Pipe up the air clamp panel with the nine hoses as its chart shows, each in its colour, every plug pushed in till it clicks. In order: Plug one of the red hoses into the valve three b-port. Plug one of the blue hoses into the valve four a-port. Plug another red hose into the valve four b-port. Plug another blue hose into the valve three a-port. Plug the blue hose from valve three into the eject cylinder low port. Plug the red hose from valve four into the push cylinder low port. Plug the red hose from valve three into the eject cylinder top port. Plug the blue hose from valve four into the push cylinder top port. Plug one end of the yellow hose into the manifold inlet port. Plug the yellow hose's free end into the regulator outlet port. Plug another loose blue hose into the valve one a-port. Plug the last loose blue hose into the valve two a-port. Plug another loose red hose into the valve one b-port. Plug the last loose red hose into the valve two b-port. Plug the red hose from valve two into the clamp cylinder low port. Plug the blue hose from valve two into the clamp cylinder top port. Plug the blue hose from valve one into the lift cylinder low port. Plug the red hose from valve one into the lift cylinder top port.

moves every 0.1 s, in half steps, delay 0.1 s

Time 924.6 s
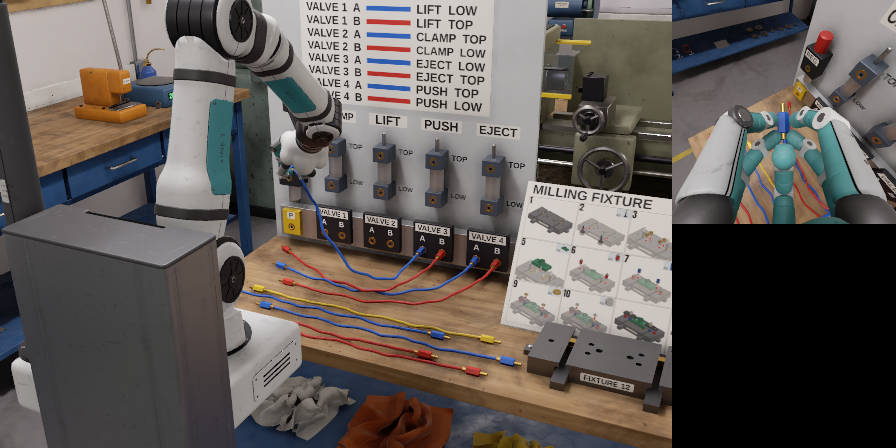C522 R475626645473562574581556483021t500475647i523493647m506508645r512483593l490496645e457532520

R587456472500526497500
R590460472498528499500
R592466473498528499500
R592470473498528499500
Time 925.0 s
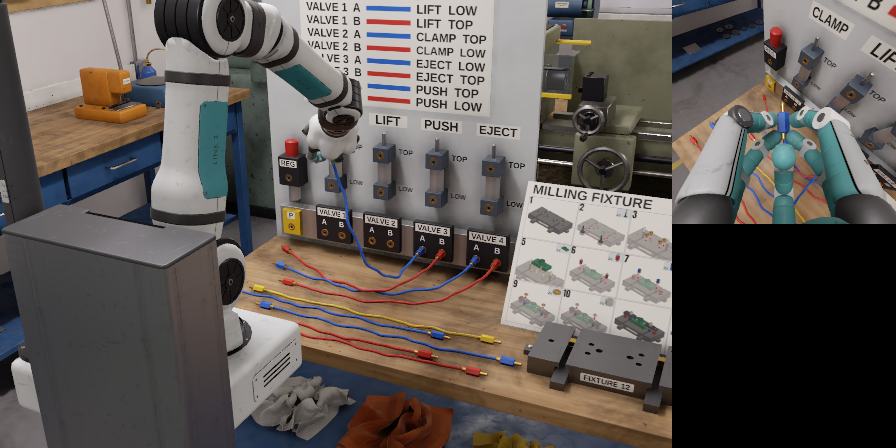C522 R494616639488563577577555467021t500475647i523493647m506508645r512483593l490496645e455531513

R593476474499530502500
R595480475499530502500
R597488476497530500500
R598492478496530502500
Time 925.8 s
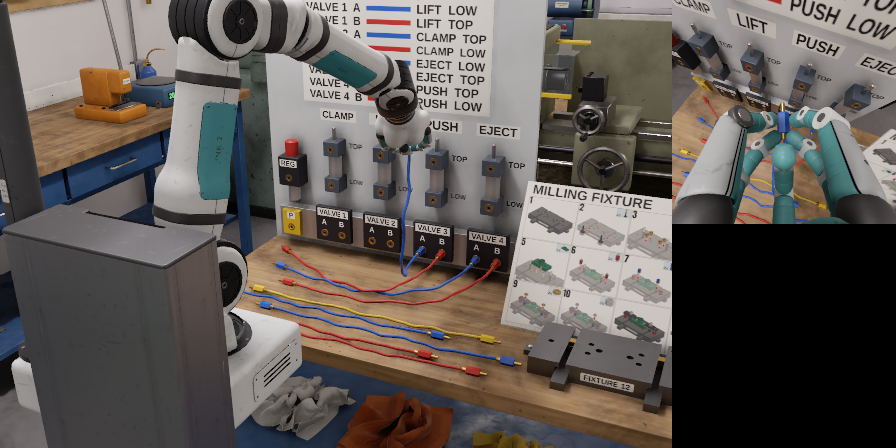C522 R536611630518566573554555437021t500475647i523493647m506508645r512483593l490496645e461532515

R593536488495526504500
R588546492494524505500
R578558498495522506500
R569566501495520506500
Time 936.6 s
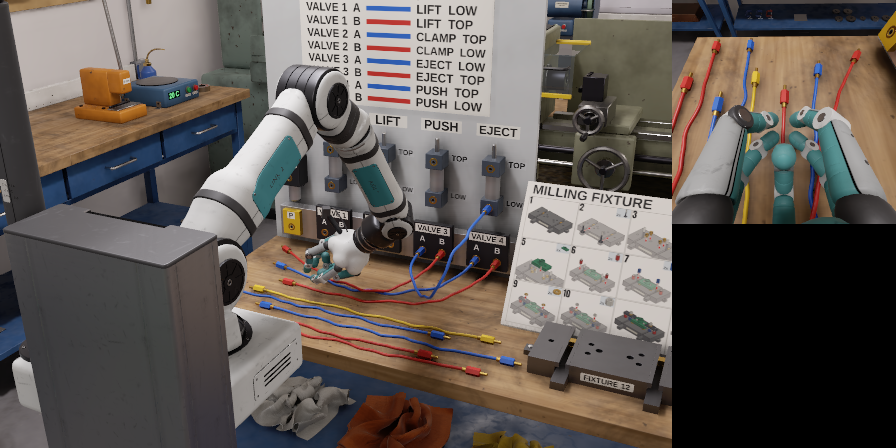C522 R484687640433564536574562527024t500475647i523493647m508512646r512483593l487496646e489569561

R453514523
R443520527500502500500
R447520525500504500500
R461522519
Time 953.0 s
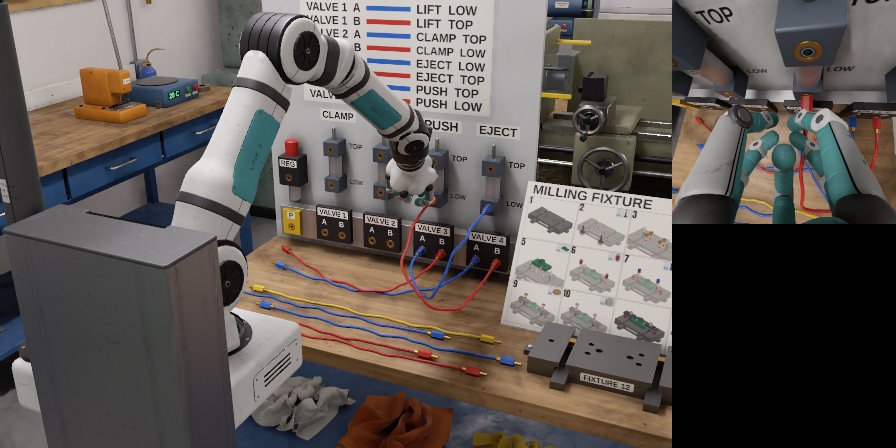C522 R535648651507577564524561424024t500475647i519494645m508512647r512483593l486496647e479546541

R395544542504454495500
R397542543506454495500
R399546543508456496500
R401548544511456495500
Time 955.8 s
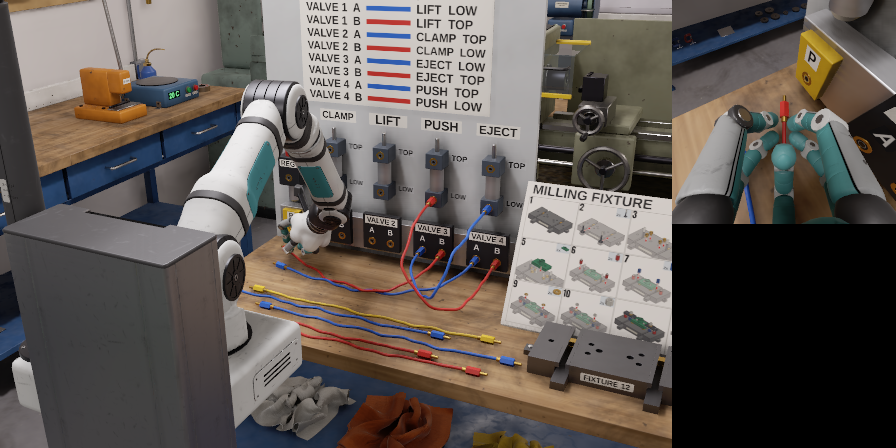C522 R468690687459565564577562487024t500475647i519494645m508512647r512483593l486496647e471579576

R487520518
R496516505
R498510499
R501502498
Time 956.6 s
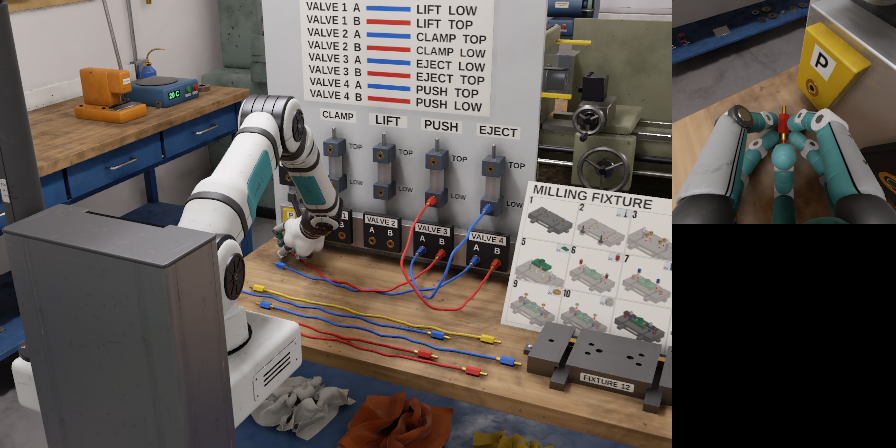C522 R465695692460565565577562486024t500475647i519494645m508511646r512483593l487495647e470585579

Ri503499502m489487490l515507490
Ri504499502m490489490l513505491
Ri503499501m490491491l510505492
Rm490493492l509506493
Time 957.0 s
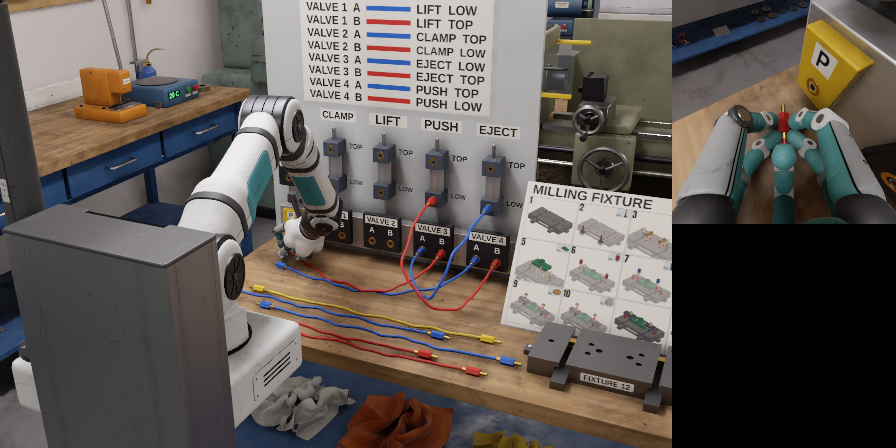C522 R465695692461565565577562486021t500475647i521493646m508507645r512483593l491496645e469585579

hold
hold
Rl509506494
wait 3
R501496498
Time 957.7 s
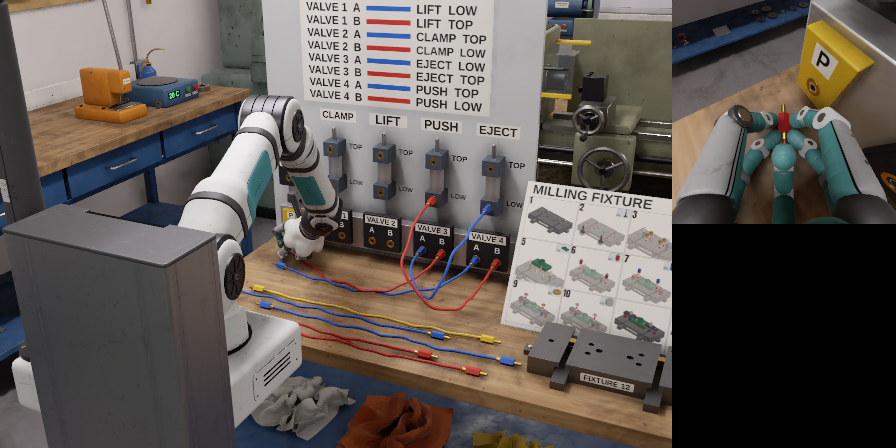C522 R465695692461565565578562486022t500475647i523493647m508507645r512483593l491496644e469585579

R501494498
hold
R500492497
R500490497
R500484497
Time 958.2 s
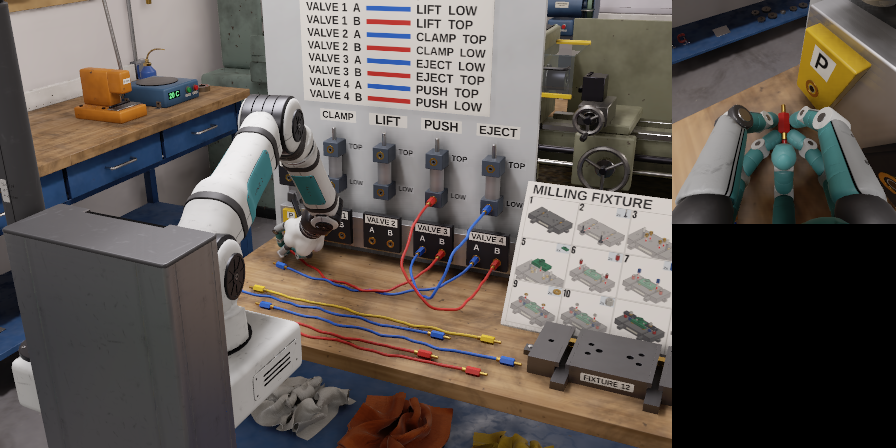C522 R465695692461565565577562486022t500475647i523493647m508507645r512483593l491496644e469585579

R501478496
R502470497
R501470498
R500480497
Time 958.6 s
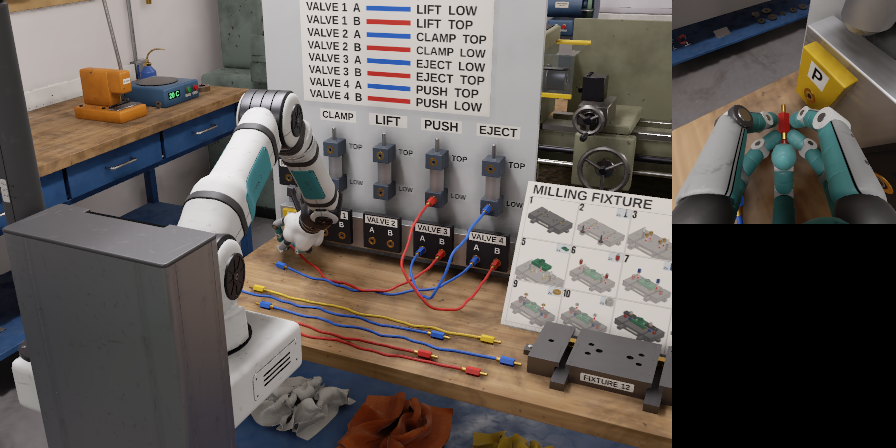C522 R465690692461564565578562486022t500475647i523493647m508507645r512483593l491496644e469582578

R500490497
hold
hold
hold
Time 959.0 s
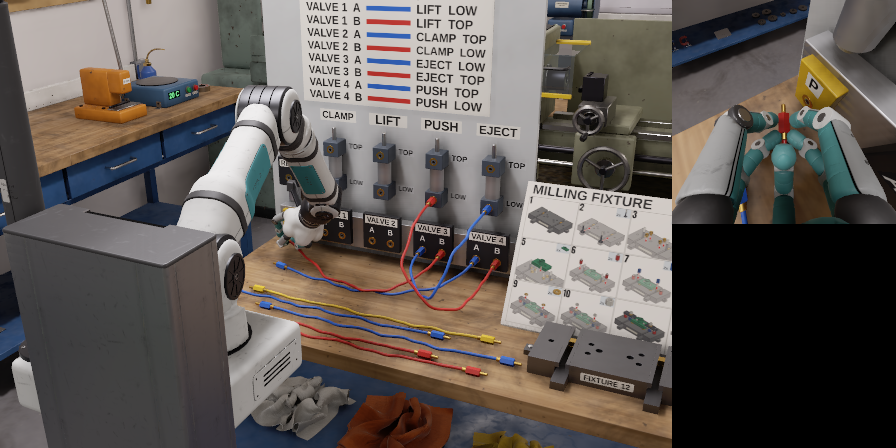C522 R465688692461565565578562486022t500475647i523493647m508507645r512483593l491496644e469580577

R500478490
R501454481502500501500
R506426472503502500500
R510412465503504500500
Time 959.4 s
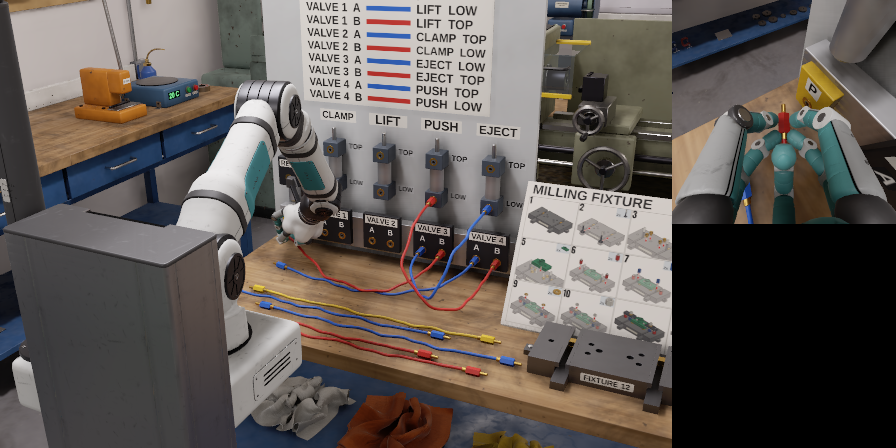C522 R465684691460564566577562486022t500475647i523493647m508507645r512483593l491496644e469576575

R514404463503504500500
R520406460500506500500
R525406459500506500500
R529408457500508500500
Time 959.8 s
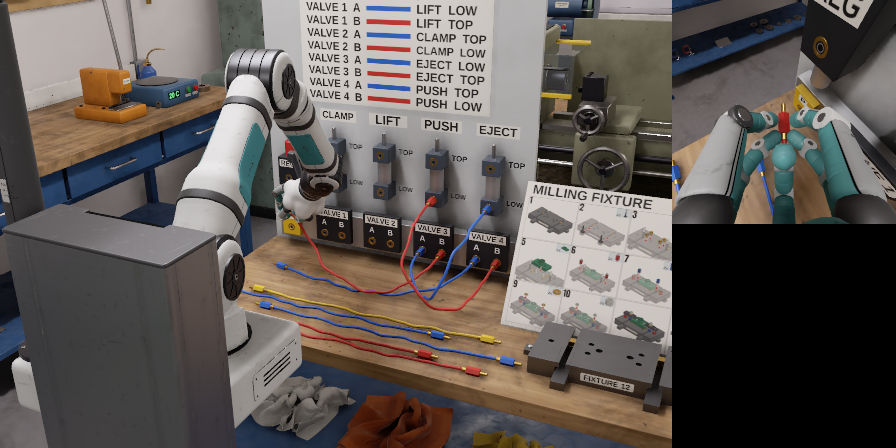C522 R468665684463563568577562484022t500475647i523493647m508507645r512483593l491496644e467561565

R536412454500510500500
R541416454500510500500
R547420453500512497500
R551422453500514497500
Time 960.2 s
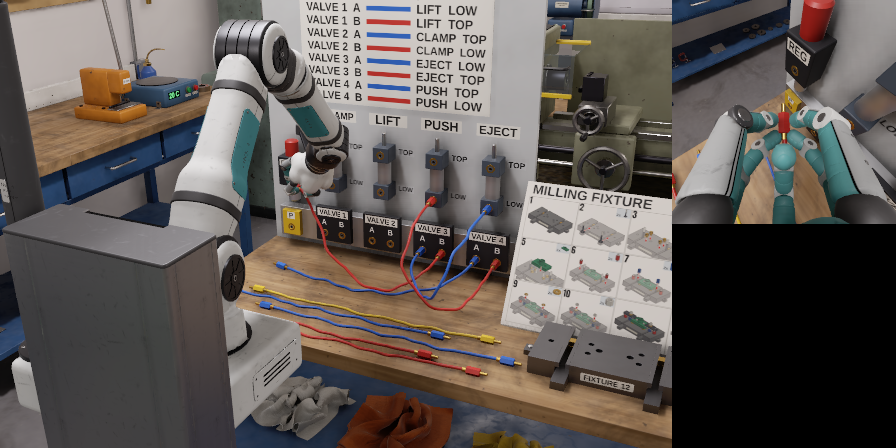C522 R475646675468563571576562479022t500475647i523493647m508507645r512483593l491496644e466548551

R554426453498514499500
R558430451498516499500
R563434452501518498500
R565438451501518498500
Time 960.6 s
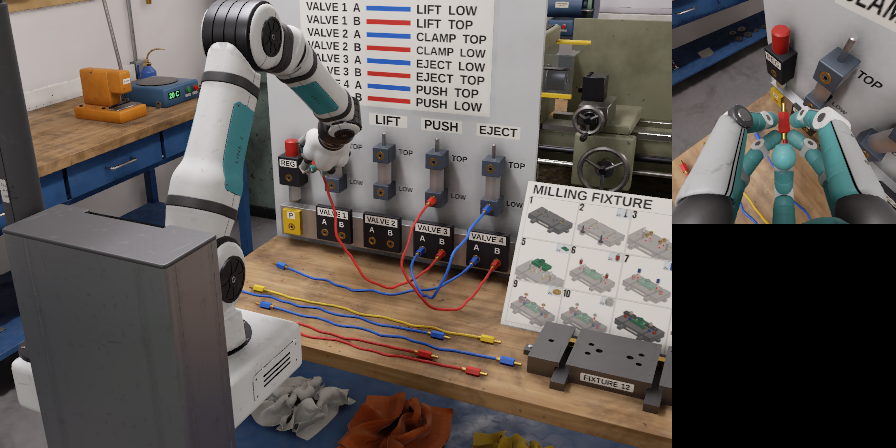C522 R487631665477564574574561471022t500475647i523493647m508507645r512483593l491496644e465540538

R571442450498520499500
R573444452498520499500
R575448451498522499500
R577454452497522498500
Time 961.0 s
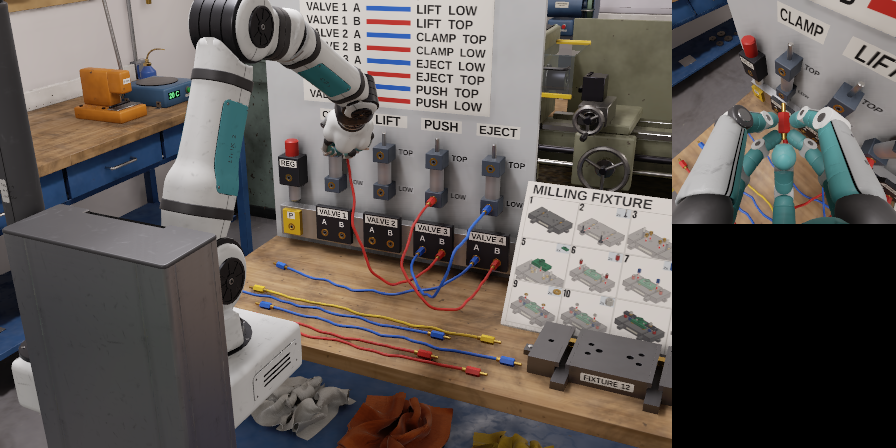C522 R502618655488564576570560461022t500475647i523493647m508507645r512483593l491496644e463535527

R581458453497524498500
R583462454497524500500
R585468455497526500500
R586472457496526499500
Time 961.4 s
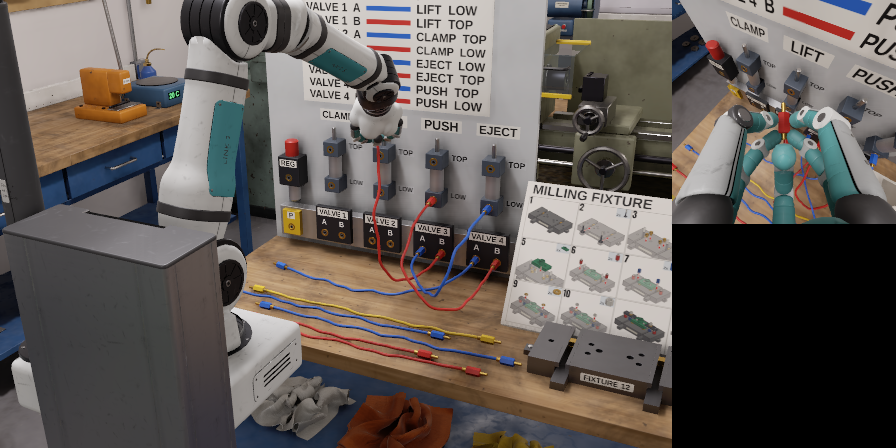C522 R519610646502565576562559448022t500475647i523493647m508507645r512483593l491496644e462533521

R589478456496526499500
R591484457497526500500
R591492460496528502500
R593500464493528502500
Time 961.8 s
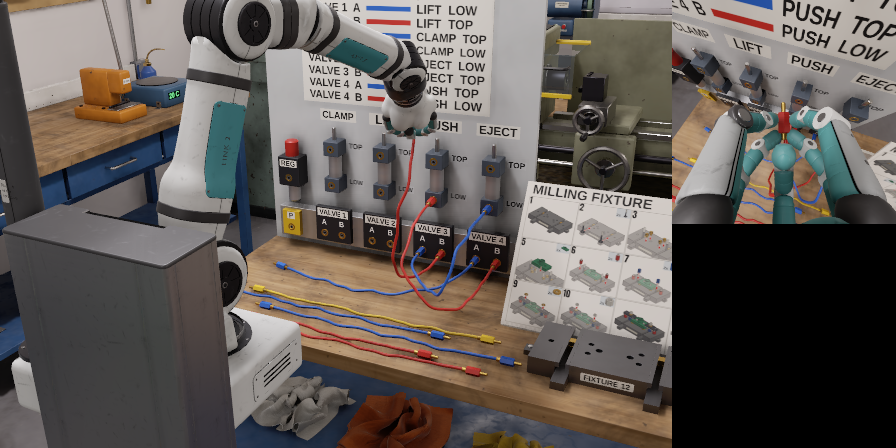C522 R539605637515567573551558436022t500475647i523493647m508507645r512483593l491496644e464533519

R592510468493526502500
R592524473493526502500
R585542483492524504500
R574558494491520506500
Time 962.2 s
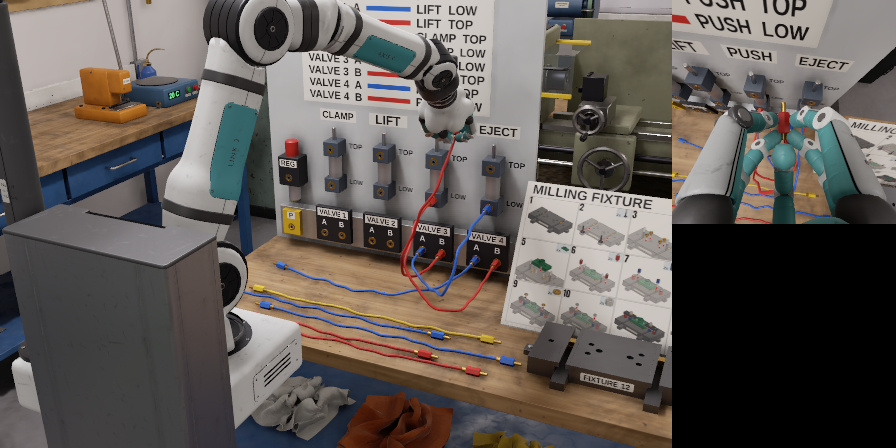C522 R559608630527571565536556425022t500475647i523493647m507508645r512483593l491496644e471535522

R554568505491514506500
R532568514492510507500
R514552515494504505500
R503536512
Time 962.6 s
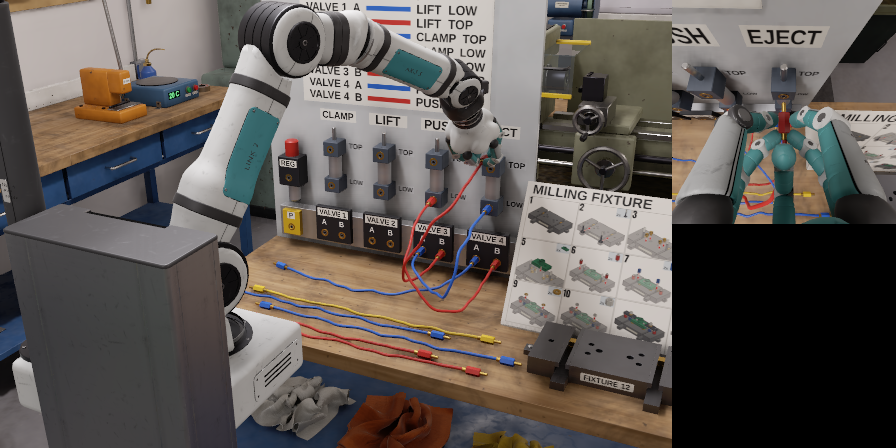C522 R571622631530576557524552418022t500475647i523493647m507508645r512483593l491496644e481542530

R501516506
R499506502500500500500
R500498500
hold
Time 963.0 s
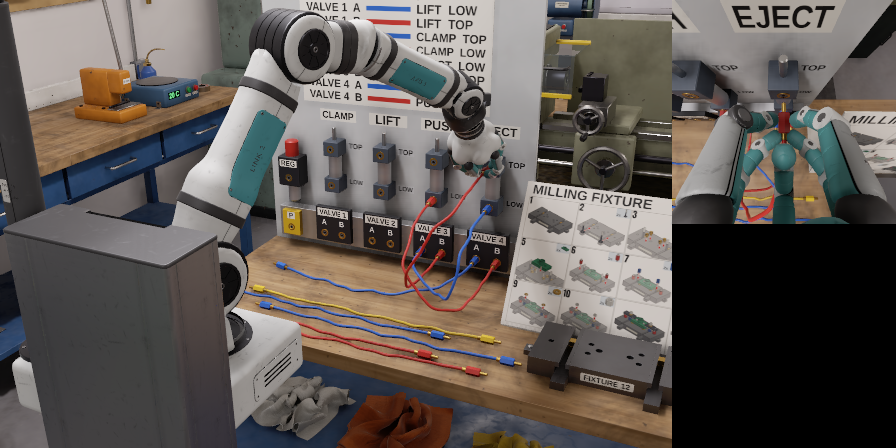C522 R572627633529578556523551417022t500475647i523493647m507508645r512483593l491496644e483544533

hold
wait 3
R497498498
hold
hold
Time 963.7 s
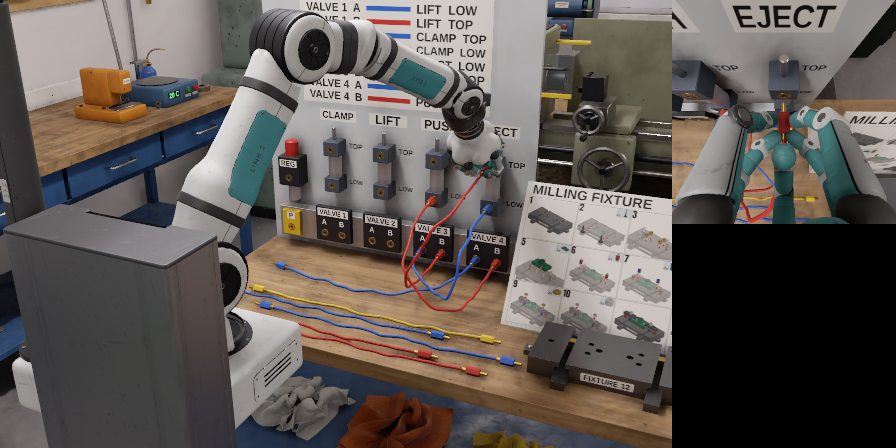C522 R572627633529578556523551417022t500475647i523493647m507508645r512483593l491496644e483544533

hold
R504498505
R508500513
R506502512
R502504504
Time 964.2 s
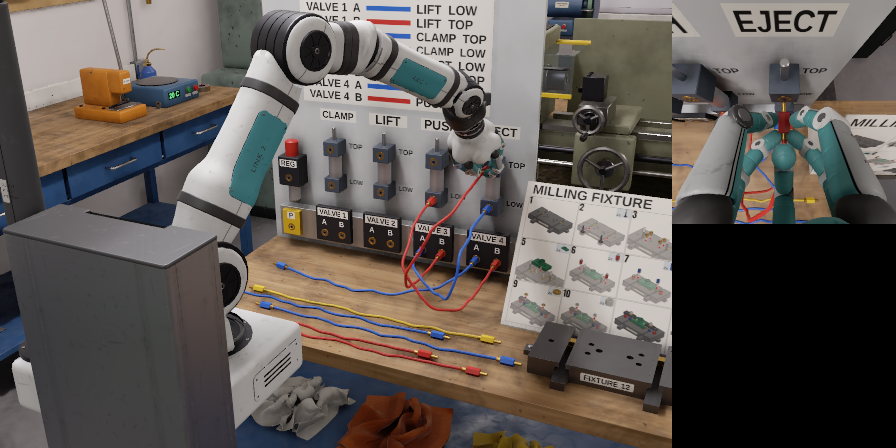C522 R573627635529578556523551417022t500475647i523493647m507508645r512483593l491496644e484545534

R500502500
R501502498
R502502501
R503500502
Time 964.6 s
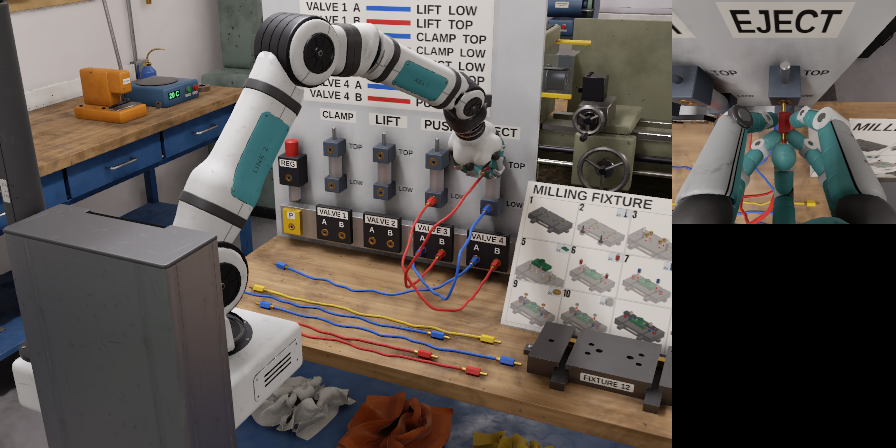C522 R573629636529578556523551417022t500475647i523493647m507508645r512483593l491496644e485546535

R502496504
R500494503
R499496502
hold
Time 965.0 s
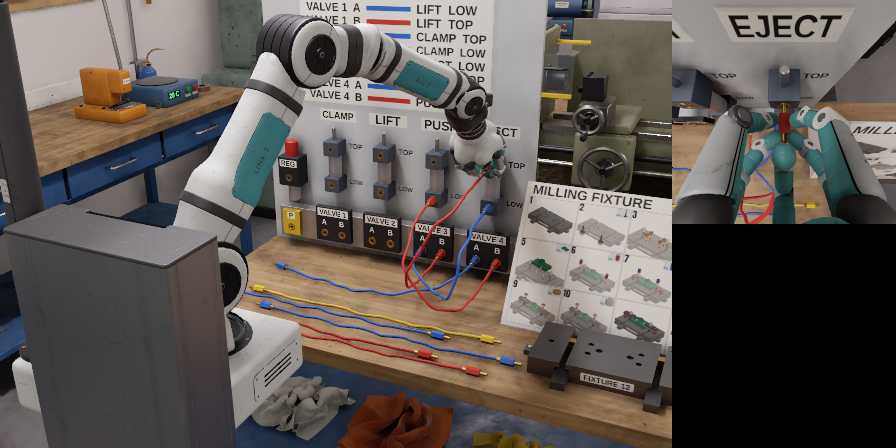C522 R574628637529578556523551417022t500475647i523493647m507508645r512483593l491496644e485546536

hold
hold
R502496507
R505494511
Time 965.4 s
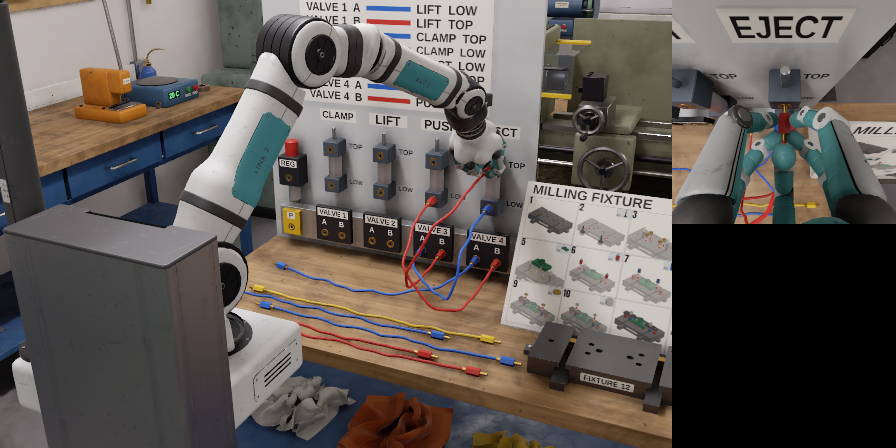C522 R574628637529578556523551417022t500475647i523493647m507509645r512483593l491497644e485546536

R507494515
R508492516
R507492515
R507492515
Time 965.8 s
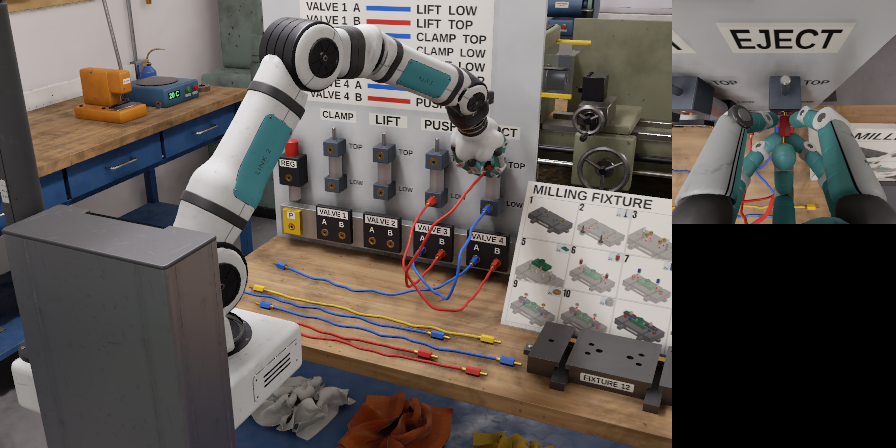C522 R575627639529578555523551417023t500475647i523493647m504513645r512483593l488500645e486548537

R507494515m495486492l513500493
R507494515m496485492l514498493
Rm495486492l513500493
hold
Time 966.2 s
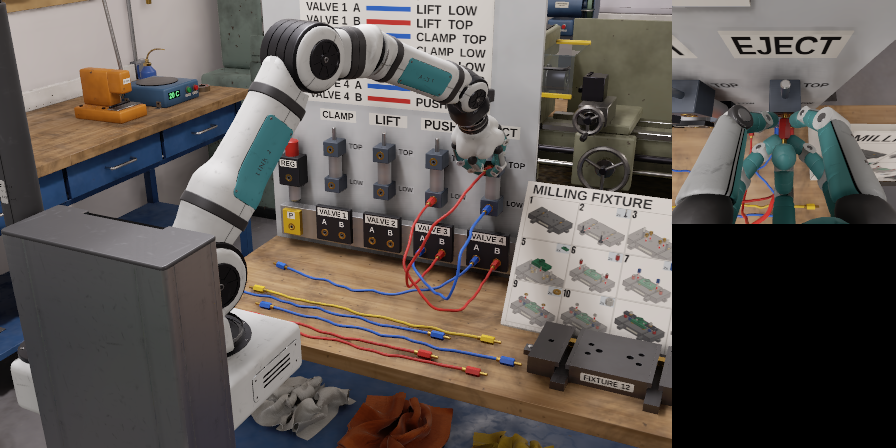C522 R575627640529578555523550417024t500475647i523493647m502515645r512483593l487502645e487549538

hold
R507500510
R509502509
R507500510
R507496510
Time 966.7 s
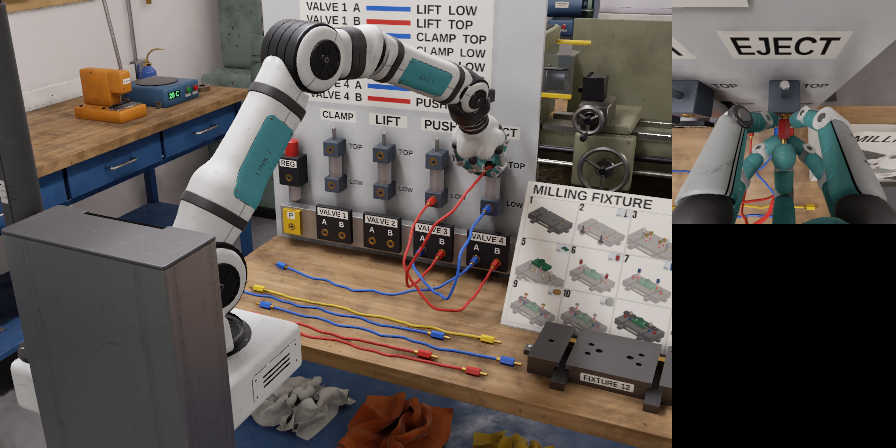C522 R575627640529578555523550417024t500475647i523493647m502515645r512483593l486502645e487549538

R505494511
R503496512
R501498513
R501500513
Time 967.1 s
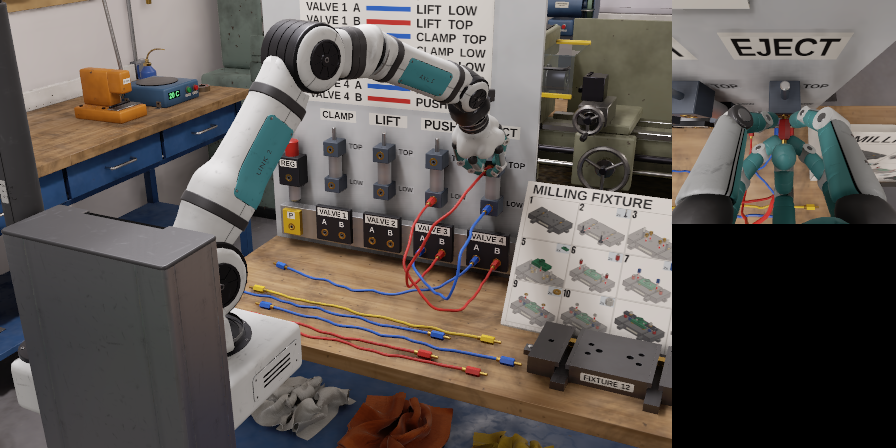C522 R575627640529578555523550417025t500475647i523493647m502515645r512483593l486502645e487549538

hold
R503502512
R505502511
R507502510
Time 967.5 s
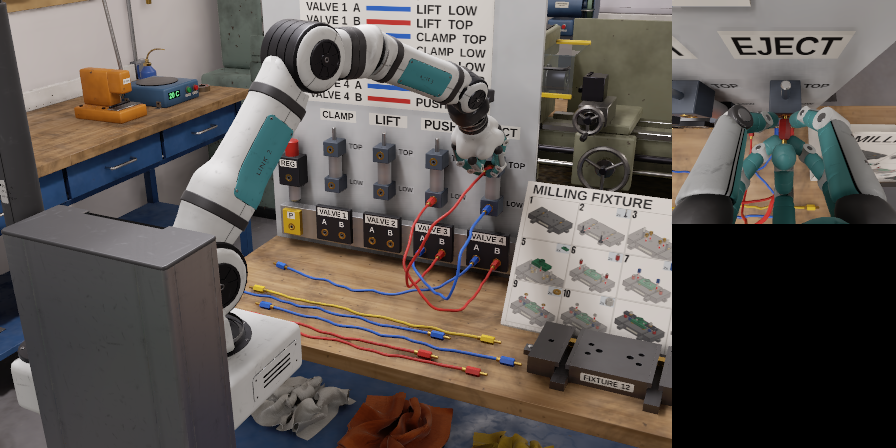C522 R575627640529578555523550417025t500475647i523493647m502515645r512483593l486502645e487549538

R507498510
hold
R505496511
hold
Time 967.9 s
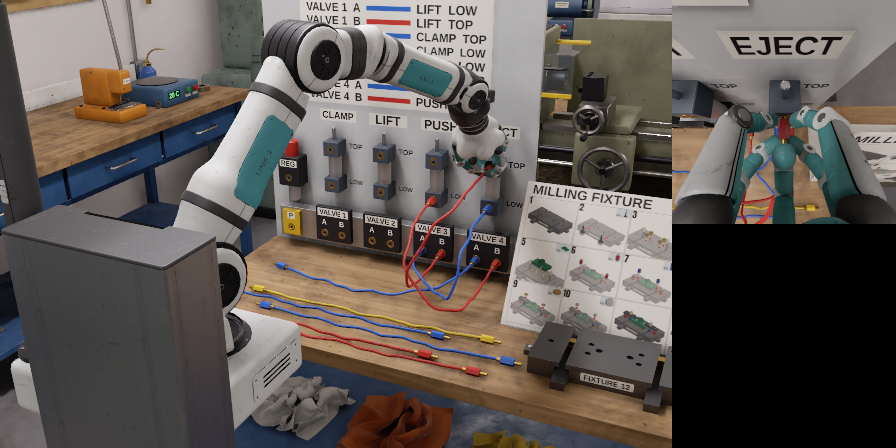C522 R575627640529578555523550417024t500475647i523493647m502515645r512483593l486502645e487549538

hold
R503498512
R501498516
R501494516
R502492514
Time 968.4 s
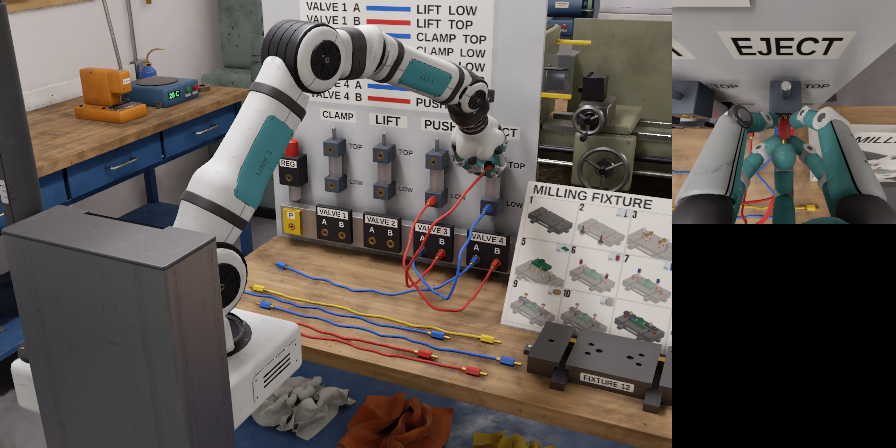C522 R575627640529578555523550417025t500475646i523493647m502516645r512483593l486502645e487549538

R506492512
R507492510
R509494509
R509498509t500501500
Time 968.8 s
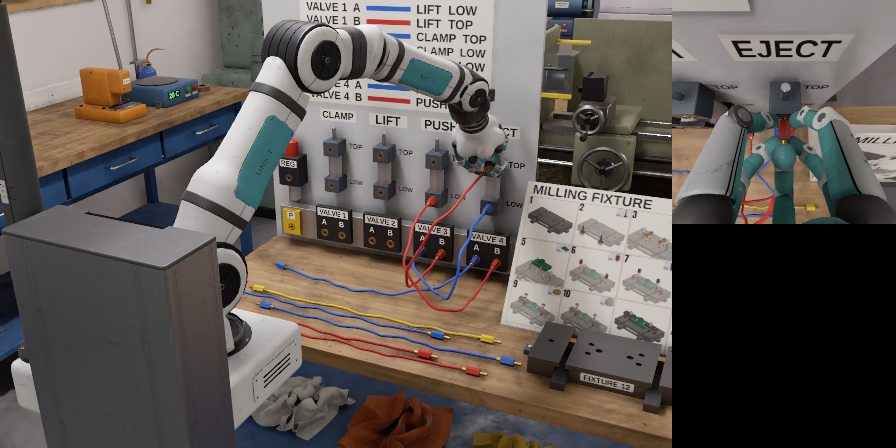C522 R575627640529579555523550417025t500476646i523493647m501516645r512483593l486503645e487549538

R509500509
R507502510t500502500
R505504511t500499500
R502502514
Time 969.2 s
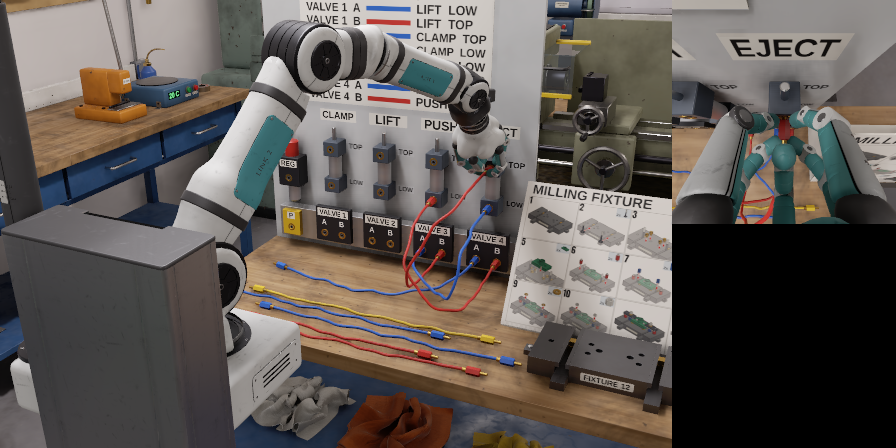C522 R575627640529578555523550417024t500477646i523493647m501516645r512483593l486503645e487549538

R502498514
R503494512
hold
R505496511
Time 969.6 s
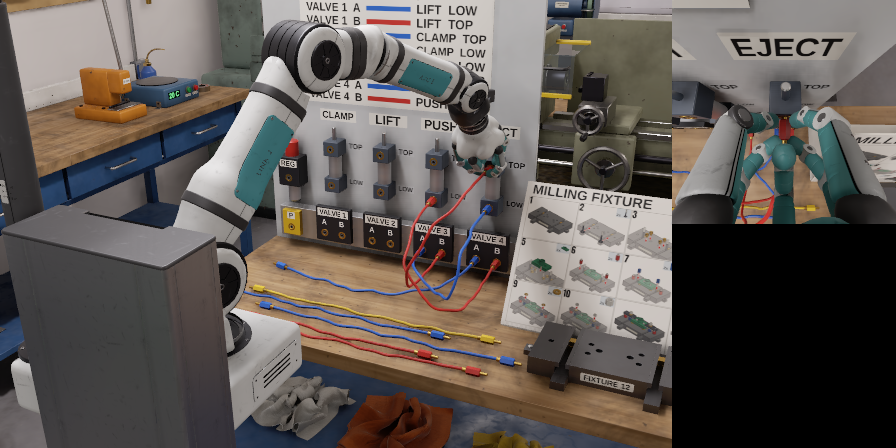C522 R575627640529578555523550417024t500476646i523493647m502516645r512483593l486503645e487549539

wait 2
R500500503
R496502495
R494504491
R494502491
